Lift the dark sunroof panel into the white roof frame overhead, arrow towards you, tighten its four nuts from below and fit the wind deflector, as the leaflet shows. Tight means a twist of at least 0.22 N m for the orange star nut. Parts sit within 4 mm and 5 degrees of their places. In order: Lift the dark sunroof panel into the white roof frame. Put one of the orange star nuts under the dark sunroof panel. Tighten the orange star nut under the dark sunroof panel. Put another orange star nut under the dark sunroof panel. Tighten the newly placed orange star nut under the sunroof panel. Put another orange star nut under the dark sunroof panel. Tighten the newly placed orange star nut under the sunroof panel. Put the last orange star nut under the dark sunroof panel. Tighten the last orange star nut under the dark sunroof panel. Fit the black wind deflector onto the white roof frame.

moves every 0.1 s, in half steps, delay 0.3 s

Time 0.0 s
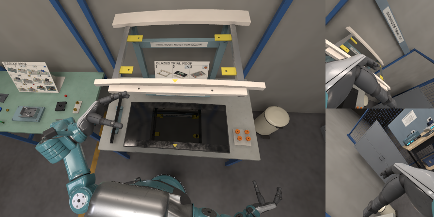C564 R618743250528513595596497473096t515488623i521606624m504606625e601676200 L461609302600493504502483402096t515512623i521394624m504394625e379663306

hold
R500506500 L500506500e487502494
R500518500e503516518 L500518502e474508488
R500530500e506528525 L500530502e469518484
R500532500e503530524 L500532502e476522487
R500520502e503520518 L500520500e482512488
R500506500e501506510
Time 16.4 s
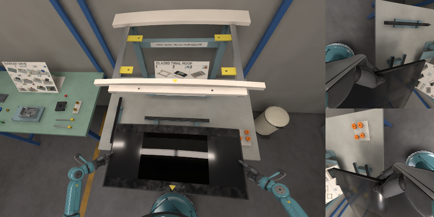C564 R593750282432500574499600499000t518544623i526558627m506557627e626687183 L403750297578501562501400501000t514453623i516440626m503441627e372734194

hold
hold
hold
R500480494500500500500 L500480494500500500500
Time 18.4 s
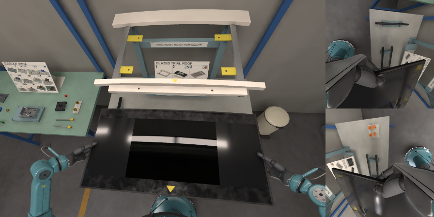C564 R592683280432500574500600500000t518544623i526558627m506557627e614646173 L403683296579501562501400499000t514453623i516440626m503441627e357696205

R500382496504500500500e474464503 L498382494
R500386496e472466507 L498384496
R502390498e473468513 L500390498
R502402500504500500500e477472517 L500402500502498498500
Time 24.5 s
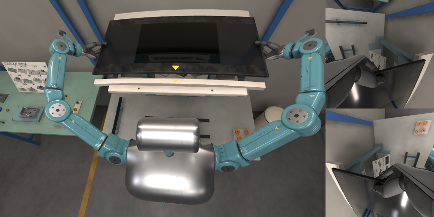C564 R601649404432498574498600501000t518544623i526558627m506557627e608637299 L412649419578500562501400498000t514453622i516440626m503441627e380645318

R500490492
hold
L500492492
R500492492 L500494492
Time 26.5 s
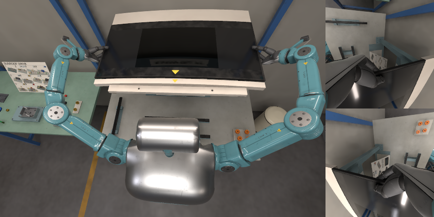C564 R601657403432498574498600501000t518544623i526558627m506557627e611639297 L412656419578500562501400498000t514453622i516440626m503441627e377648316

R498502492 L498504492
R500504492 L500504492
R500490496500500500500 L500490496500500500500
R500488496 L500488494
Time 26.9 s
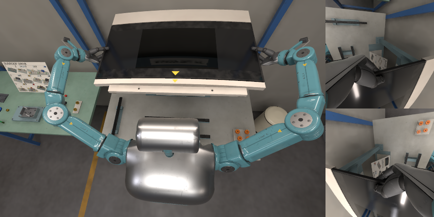C564 R601658403432497574498600502000t518543623i526557627m506556627e611639297 L412657419578499562501400497000t515454623i516441626m503441627e377649316

L500490494
R500490494
hold
hold
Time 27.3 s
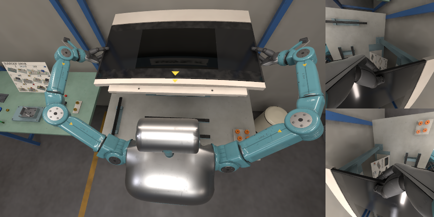C564 R601658403432498574498600501000t518543623i526556626m506556627e611639297 L412657419578499562501400497000t515454623i516441626m503442627e377648316

R500494492t500520491i494482492m499490495 L500494494500500500500t503480490i503521492m501512495
R500504492t500508497i497493498m499496498 L498504494t501492497i502508498m500505498
R498506492t500499500i501500500m501500500 L500506492t500501500i500499500m500499500
R498506492t501499500i503501500m501501500 L498504492t500501500
R506506490t500498500i501501500m501501500 L492504490t500501500i499499500m500498500
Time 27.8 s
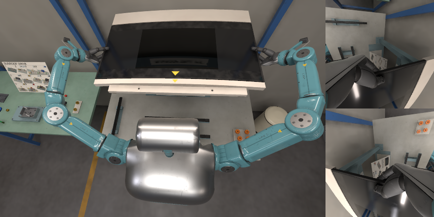C564 R601658403433497574498600503000t517543623i522557626m505556627e612640296 L411657419578499562501400497000t514454623i516441626m503442627e377649316

R515506483i501501499m500502499 L484506487t499502499i499499499m500498499
R529506473t500496500i501504499m500504499 L469504477t500505500i499497499m500496499
R541504465t499490500i499509499m499508499 L455502470t500514500i502492499m501494499
R552500456t498490501i496506498m499506499 L443498464t500512501i505494499m501497499
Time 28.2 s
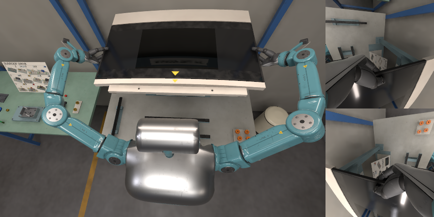C564 R602658401432497574498600503004t518540623i525560627m506558627e612640295 L410657417578499562501400497003t515457623i516438626m503439627e376649315

R558498448i495503499m499503499 L436496456t500509501
R562496446i497499500 L430496454i503502500m500502499
R562494448i499497500m499500500 L430494456i501504500
R551496460t499499500 L445496466
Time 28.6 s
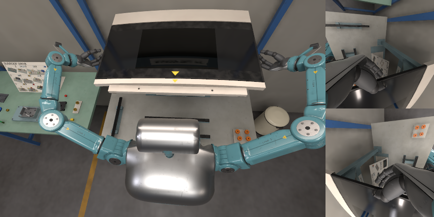C564 R612658393433497574498600502021t516530624i523568625m505565625e616643289 L399657410578499562501400497022t515469624i520431625m504434626e371653309

R533498473 L465496477
R516500487 L484498491
L494500498
hold
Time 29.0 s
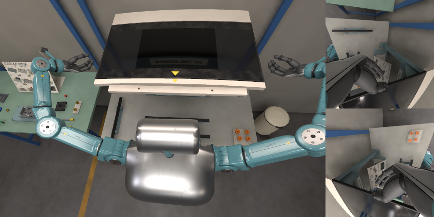C564 R622657384432497574498600502021t515529624i522565625m504565625e619646285 L387656402578499562501400497021t515471624i521435625m504435626e368656305

hold
hold
Rt500499501i500502501m500499500
Rt500490502i499512503m500492494
Rt500476502i497526502m501481477
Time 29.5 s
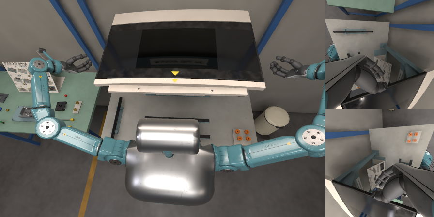C564 R623657383432497574498600502021t515529624i522565625m504565625e619646285 L386656402578499562501400497021t515471624i521435625m504435626e368656305

Rt501469500i496531499m502480461
Rt500470497i495527496m502489460
Rt500481496m501497477
Rm500499491
Rm500500495
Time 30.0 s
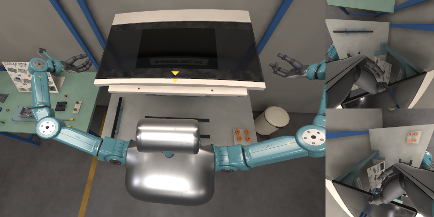C564 R623657383432497574498600502052t515502626i518595627m505543593e619646285 L386656402578499562501400497021t515471624i521435625m504435626e368656305

hold
Rm500501498
R502500500500502500500t500511501i500496501 L500502500498498498500t501501500i501499500
R506504504502504502500t500516501i500490501 L500504502496496498500
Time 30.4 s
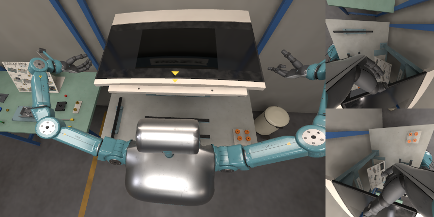C564 R623657383432497574498600502071t515488623i516605624m506543575e619646285 L386656402578499562501400497021t515471624i521435625m504435626e368656305

R514514508504506508500t500516501i500487501 L500510506494490494500
R522524511504512514500t500513500i500487500 L500518512490484490500t500501500
R531532515507516520500t500514500i500487500 L499526516486480487500
R535536519509518522500t500507500i500487500 L499530518483476485500
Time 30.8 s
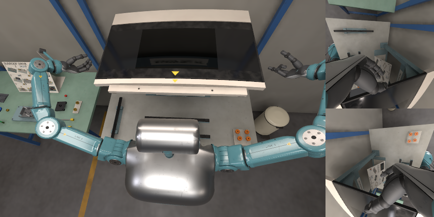C564 R624658384434496575497600503054t515501624i516597625m506543574e620648284 L386657403577499564500400499022t515472624i521434625m504435626e368656305

R537542521509520524500t500505500i500494500 L499534520481472483500
R537542519509522524500t500503500i500495500e520540493 L501532520481472483500
R535542517509522526500e518540491 L501532518481472481500
R533540517509522526500t500501500 L503532516483472479500
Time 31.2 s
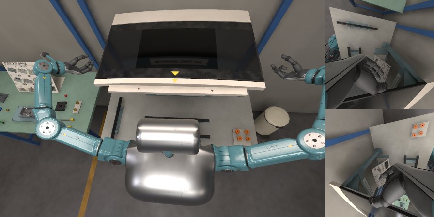C564 R631664387444483581484598510033t515514624i516581625m506543574e624656283 L386663407566500575489401509023t515472624i522434625m504435626e368657304

R531542517509522524500t500508499i500491499m500500498 L502532514485472479500
R529542515507522524500t500501500i500498500m500500499 L502530514485474477500
R529542515507522526500t500507499i500493499m500500499 L504528512487476476500
R526540513507522526500t500497501i500504501m500500501 L506528512487476474500
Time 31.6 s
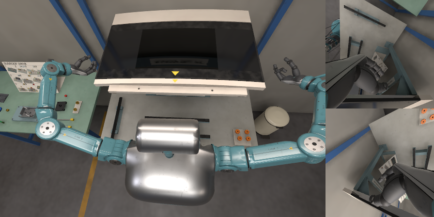C564 R639672391462469587469593520029t515516624i516577625m506543574e628665281 L385669411549502587472406518023t515472624i522434625m504435626e367658304

R524540513505520526500 L506526510487476474500
R522538511505520526500 L506526508489476472500
R522538511505520526500t500498500 L506526508489476472500
R520536509505520526500 L506524508491478470500
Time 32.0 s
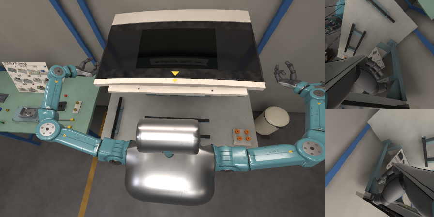C564 R645681394483459589456585530024t515520624i516574625m506543574e630674279 L386676414533504594452414520023t515472624i522434625m504435626e366660303

R518536509505520526500 L508522506491478470500
R518534507505520526500 L508520506491478470500
R516532507505520526500 L508520504493480470500
R516530505505520528500 L508518504493480468500
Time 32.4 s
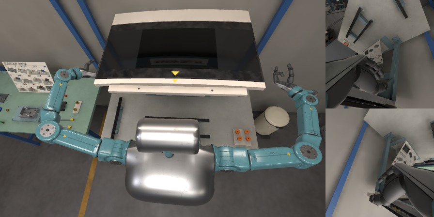C564 R651688396504454589446574540028t515517625i516577626m506543574e631684278 L387681416518506598433428516023t515472624i522434625m504435626e365662302

R514530504503520528500 L508518504493482468500
R514528504503520528500 L508518504495482468500
R512524502503518528500 L508516502495482466500
R514522500503518528500 L508514502495482466500
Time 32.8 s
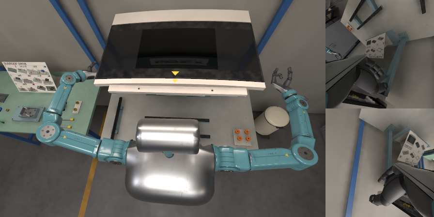C564 R655695398526454585439561551028t515517625i516577626m506543574e631686278 L388685417504510599416446509023t515472624i522434625m504435626e364665301

R514520500503518528500 L506514502495482468500
R514520500505518528500 L506514502497482468500
R514518496505518528500 L504512502497482466500
R516514493503518528500 L504514502497482466500
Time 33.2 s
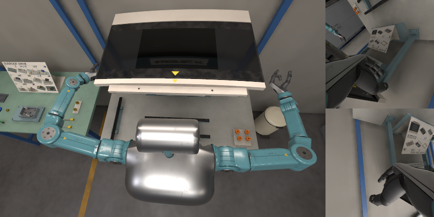C564 R659700397546459579436547561028t515517625i516577626m506543574e631690278 L389689417494514599405468498023t515472624i522434625m504435626e363668299

R516512491503516528500 L502514502497484466500
R518510489505516530500 L502514502497484466500
R518510487505516530500 L500514502497482466500
R519508485505518528500 L500514502499482468500
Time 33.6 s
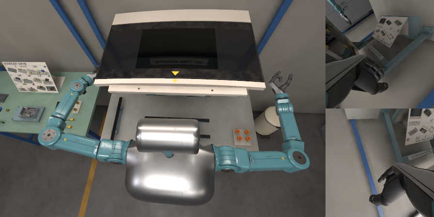C564 R662704396563468571437532571028t515517625i516577626m506543574e628704276 L390692417484520597401491486023t515472624i522434625m504435626e362673298

R521508483505518528500 L500516500499484468500
R521510481505516528500 L498518500497484466500
R523510479505516528500 L498518502497482466500
R525510475505518528500 L498520500497482466500
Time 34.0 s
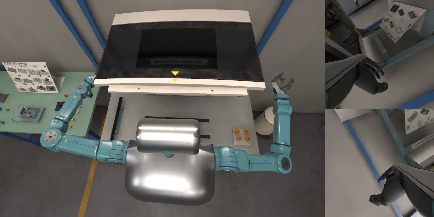C564 R667707393576480562441516579028t515517625i516577626m506543574e620725279 L389695418478526594405515473023t515472624i522434625m504435626e361678297

R525510475507518530500 L498522500497482466500
R527512473507518530500e463536529 L496520500499482466500
R527514471505518528500 L498526500497482468500
R527510467505518528500 L498522498499482468500
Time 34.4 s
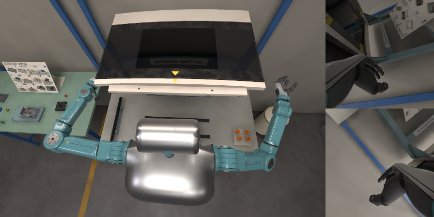C564 R672709388586495551449502586028t515517625i516577626m506543574e612735284 L389699418474535590415537461023t515472624i522434625m504435626e360685297

R527520463505518530500 L498536496495482466500
R529516463505518528500 L498530500495482466500
R529520463505518528500 L500534500495482466500
R527522461507518528500 L502536498495482468500
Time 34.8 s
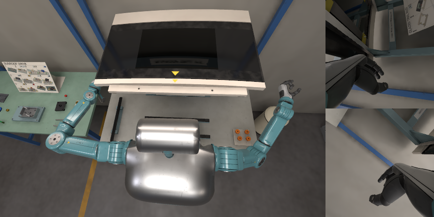C564 R678713381591512540461488591028t515517625i516577626m506543574e606740288 L388705417471543585432554450023t515472624i522434625m504435626e360687297

R525522459507518528500 L502538498495480468500e502524506
R525524457505518528500 L504538498495480466500
R525526457505518528500 L506540498495480468500
R522530455505518528500 L510546496493482468500
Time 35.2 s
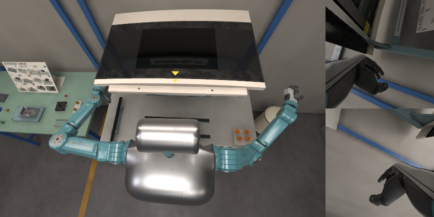C564 R684718372591529530476477594028t515517625i516577626m506543574e603742291 L388713417472554580454565440023t515472624i522434625m504435626e361692298

R520530453505518528500e486508512 L512546496495482468500
R518532453505518528500 L514546496495480468500
R518534453505518528500 L516546495493480468500
R516536453505518528500 L520548495493480468500
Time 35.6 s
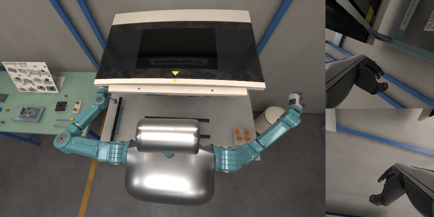C564 R688724362586546520494470595028t515517625i516577626m506543574e601743293 L390722416476564573480571432023t515472624i522434625m504435626e362700300

R514538451505518528500 L524548493493480468500
R512538452505520528500 L526548493493480468500
R510540452505520528500 L530548493493480468500
R508540452505518528500 L534550491493480468500
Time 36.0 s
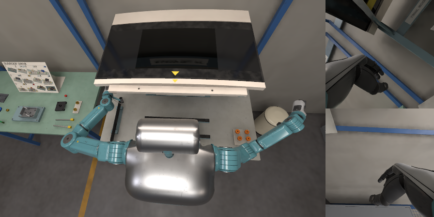C564 R692732352577562512512466593028t515517625i516577626m506543574e599745293 L394733414481572567507569428023t515472624i522434625m504435626e366710303

R506542450505518526500 L536548491493480470500
R504542450505520526500e492504506 L538546489493480470500
R500544450505520528500 L542544489493478470500
R498544452505520528500 L546544488493478470500e543550517
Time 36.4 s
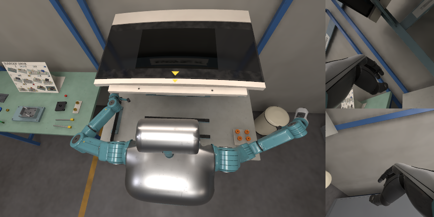C564 R693741341565576506531467589028t515517625i516577626m506543574e598745293 L400743412490579560533560427023t515472624i522434625m504435626e372722305

R496544452505520526500 L550542486493476470500e545548516
R494544450505520526500 L549538484493476470500
R492544450503520528500 L551534484493476470500
R490544452503520528500 L553532484493476472500
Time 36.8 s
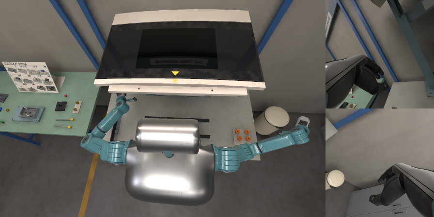C564 R692751331549587501550471582028t515517625i516577626m506543574e597746294 L410753409498583555556547431023t515472624i522434625m504435626e381732308

R488544452503520526500 L557530482493474474500
R484546453505520526500 L559526478495474474500
R482544453505520526500 L559522476495474474500
R482544453503520528500 L559518476495472474500e564532512
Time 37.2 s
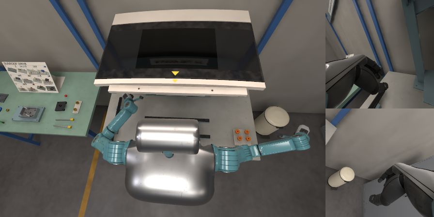C564 R690761320531595498566480572028t515517625i516577626m506543574e596747293 L421760406507586551575529441023t515472624i522434625m504435626e393743311

R482542455503520526500 L555514478495472476500e563526514
R483538461503518522500 L551512478495476480500e558522510
R487528472503512516500 L537510483496482486500
R494512486 L518504491498492492500
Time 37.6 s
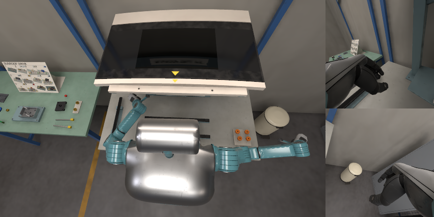C564 R685770310512599499578491561028t515517625i516577626m506543574e595748291 L434764400513585550590512457023t515472624i522434625m504435626e406750313

hold
hold
hold
R498506496500502504500 L506502498500498498500
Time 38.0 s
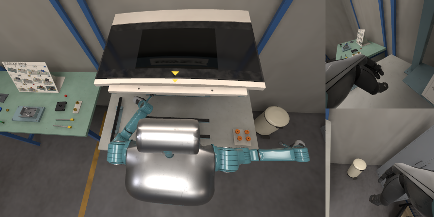C564 R683775305503600500583498555028t515517625i516577626m506543574e595748290 L440766397515585550594503467023t515472624i522434625m504435626e412752313

R498510492500504506500 L512502496500494496500
R498508492
hold
hold
